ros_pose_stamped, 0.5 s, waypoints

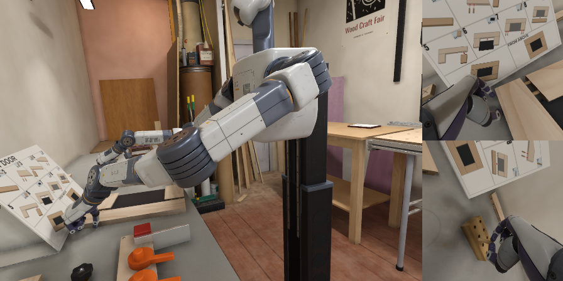R 701 -493 68, 20 -46 -87, 96 27 8, 0, tips 18 35 106, 19 53 109, 7 45 65, -10 41 58, -22 41 52. L 685 -52 16, -2 -34 -94, -100 7 0, 18, tips 15 -24 124, 15 -70 125, 6 -43 74, -10 -40 66, -22 -39 60. Base. Camera 432 679 386, -25 -95 -18, -96 27 -8
right_pose: {position: {x: 0.7005, y: -0.4934, z: 0.0678}, orientation: {x: 0.593, y: 0.763, z: -0.123, w: 0.226}}
right_gripper: {position: 0.0000}
right_thumb: {thumb_x: 0.0175, thumb_y: 0.0353, thumb_z: 0.1064}
right_index: {index_x: 0.0192, index_y: 0.0532, index_z: 0.1087}
right_middle: {middle_x: 0.0068, middle_y: 0.0446, middle_z: 0.0646}
right_ring: {ring_x: -0.0096, ring_y: 0.0413, ring_z: 0.0576}
right_little: {little_x: -0.0216, little_y: 0.0409, little_z: 0.0521}
left_pose: {position: {x: 0.6845, y: -0.0516, z: 0.0164}, orientation: {x: 0.670, y: -0.723, z: 0.118, w: 0.124}}
left_gripper: {position: 0.0179}
left_thumb: {thumb_x: 0.0154, thumb_y: -0.0238, thumb_z: 0.1240}
left_index: {index_x: 0.0150, index_y: -0.0701, index_z: 0.1252}
left_middle: {middle_x: 0.0064, middle_y: -0.0433, middle_z: 0.0744}
left_ring: {ring_x: -0.0099, ring_y: -0.0403, ring_z: 0.0660}
left_little: {little_x: -0.0217, little_y: -0.0392, little_z: 0.0596}
base: {forward: 0.0000, left: 0.0000, turn_left: 0.000}

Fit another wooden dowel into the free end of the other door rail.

right_pose: {position: {x: 0.6866, y: -0.4297, z: 0.0663}, orientation: {x: 0.676, y: 0.735, z: 0.054, w: 0.002}}
right_thumb: {thumb_x: 0.0184, thumb_y: 0.0389, thumb_z: 0.1045}
right_index: {index_x: 0.0199, index_y: 0.0487, index_z: 0.1062}
right_middle: {middle_x: 0.0068, middle_y: 0.0448, middle_z: 0.0647}
right_ring: {ring_x: -0.0104, ring_y: 0.0412, ring_z: 0.0576}
right_little: {little_x: -0.0213, little_y: 0.0410, little_z: 0.0520}
left_pose: {position: {x: 0.6845, y: -0.0516, z: 0.0165}, orientation: {x: 0.670, y: -0.723, z: 0.118, w: 0.124}}
left_gripper: {position: 0.0185}
left_thumb: {thumb_x: 0.0153, thumb_y: -0.0238, thumb_z: 0.1239}
left_index: {index_x: 0.0153, index_y: -0.0696, index_z: 0.1256}
left_middle: {middle_x: 0.0063, middle_y: -0.0433, middle_z: 0.0747}
left_ring: {ring_x: -0.0100, ring_y: -0.0397, ring_z: 0.0659}
left_little: {little_x: -0.0212, little_y: -0.0391, little_z: 0.0590}
base: {forward: 0.0000, left: -0.0001, turn_left: 0.000}
